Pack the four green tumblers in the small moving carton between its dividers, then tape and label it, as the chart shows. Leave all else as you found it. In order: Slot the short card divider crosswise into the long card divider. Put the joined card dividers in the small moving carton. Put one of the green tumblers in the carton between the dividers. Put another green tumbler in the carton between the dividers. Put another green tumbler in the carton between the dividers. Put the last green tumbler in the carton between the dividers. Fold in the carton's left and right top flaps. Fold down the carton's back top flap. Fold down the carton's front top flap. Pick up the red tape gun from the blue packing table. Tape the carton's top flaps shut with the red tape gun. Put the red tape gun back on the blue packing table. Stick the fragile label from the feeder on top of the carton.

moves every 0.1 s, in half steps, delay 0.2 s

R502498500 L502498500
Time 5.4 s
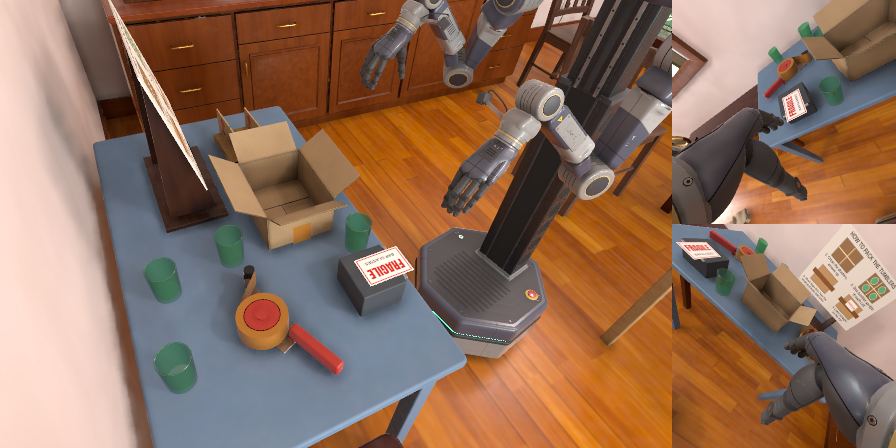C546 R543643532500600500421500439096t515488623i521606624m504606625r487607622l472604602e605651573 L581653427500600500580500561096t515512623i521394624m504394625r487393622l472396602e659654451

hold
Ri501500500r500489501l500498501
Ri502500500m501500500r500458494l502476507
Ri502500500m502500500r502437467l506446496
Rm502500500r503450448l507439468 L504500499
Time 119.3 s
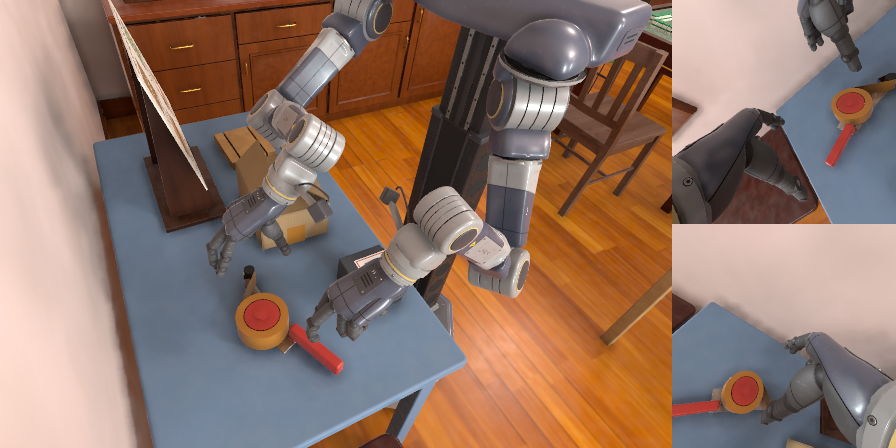C546 R473644368500600500407500462096t515488623i524606624m506606625r490540566l479539560e475625447 L514647340500600500593500537096t516513623i524394624m506394625r490460566l479461559e585651374

Rt500480487i497518487m498519487r495557547l495532544
Rt499484487i498515487m498513489r496578530l490573530
Rt501491492m499510491r500573501l490580499
Rt499497496m500506494l495550483
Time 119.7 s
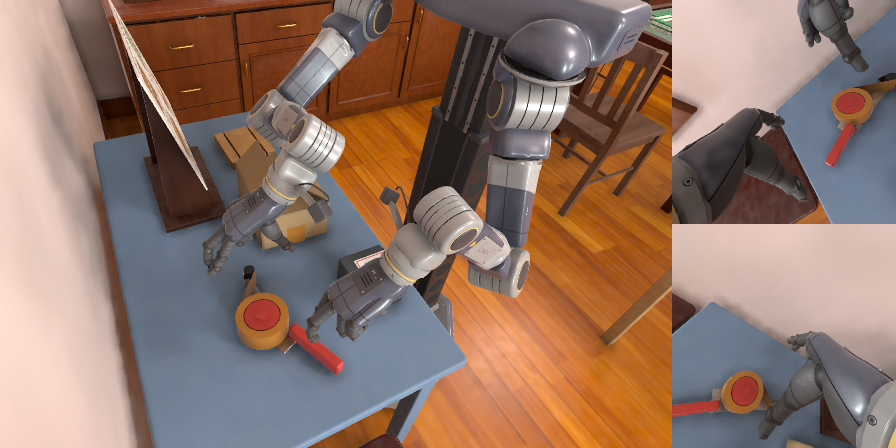C546 R473645368500600500407500462096t515472615i522622616m505619618r488557604l478543587e475625447 L514647340500600500593500537096t516513623i524394624m506394625r490460566l479461559e585651374

Rr502516492l501516488
R502502502t500502501i500496503m500498502r500500502l503500500
R502536502t501504504i500493505m500496504r500496504
R502580502t501504504i500494505m500496504r500495504
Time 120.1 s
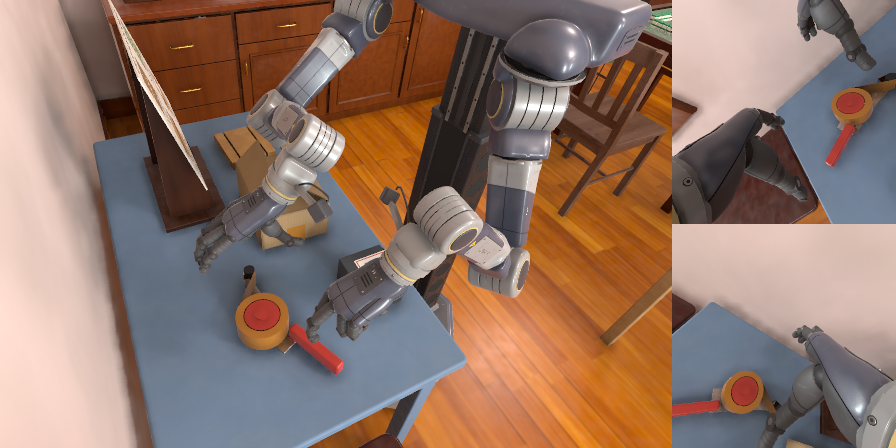C546 R473645368500600500407500462096t514464607i521630607m504629608r488629606l469621589e475625447 L514647340500600500593500537096t516513623i524394624m506394625r490460566l479461559e585651374

R499602504t500504504i500495504m500496504r500495503
R499606504t500504503m500496503
R501606504e515530524
R502602502t500501500i500498501m500499500e514524519
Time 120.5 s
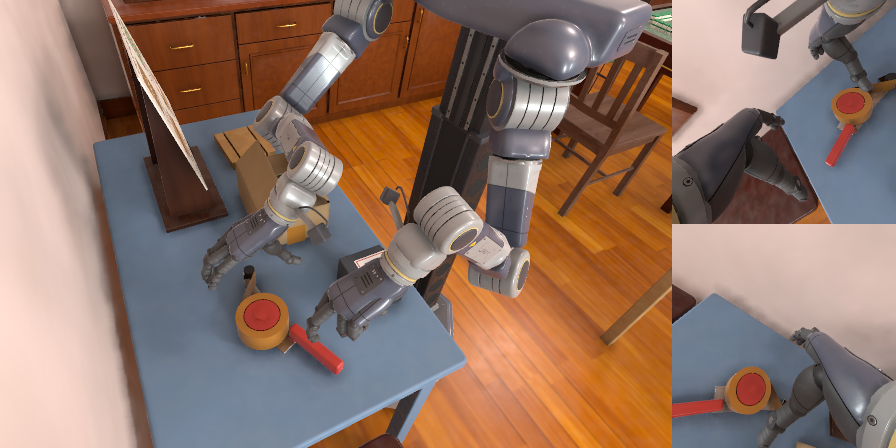C546 R473659368500600500407500462096t515468611i521623613m504625613r488624610l471619591e478631451 L514647340500600500593500537096t516513623i524394624m506394625r490460566l479461559e585651374

R502566502t500499499i501500500m500499500
R502524502t500499500i500499500m500500501
Rt500504503i500498501m500499501
Rt500508505i500495503m500498501
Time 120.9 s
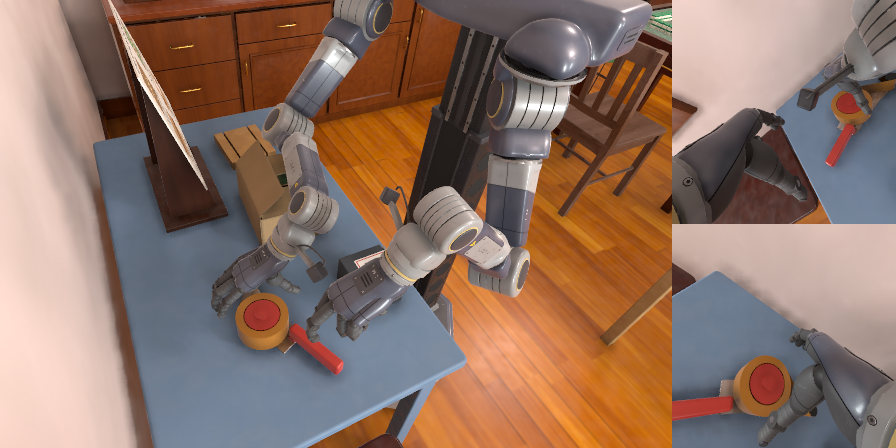C546 R473680368500600500407500462096t515470612i521621614m504622615r488622611l471619591e481637455 L514647340500600500593500537096t516513623i524394624m506394625r490460566l479461559e585651375

Rt500510505i500495503m500497501
Rt500498499i500503499m500501500
hold
R499496504
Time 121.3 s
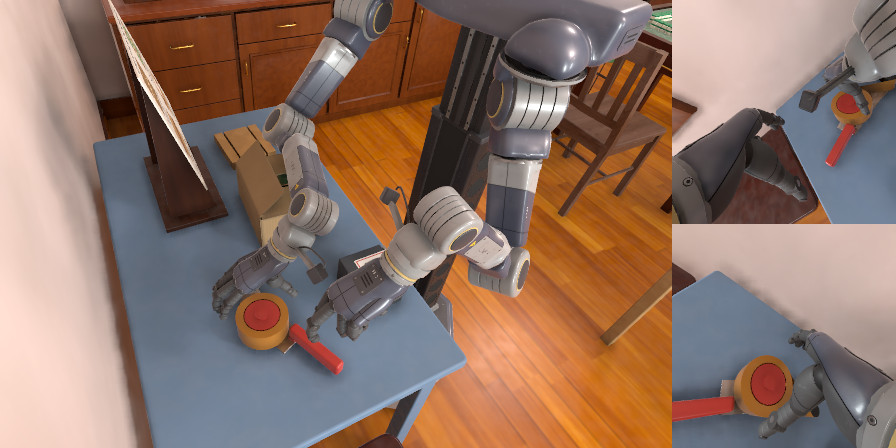C546 R473680368500600500407500462096t515477617i521616617m504620616r488622611l471619591e481637455 L514647340500600500593500537096t516513623i524394624m506394625r490460566l479461559e585651374

hold
hold
R500498502
hold
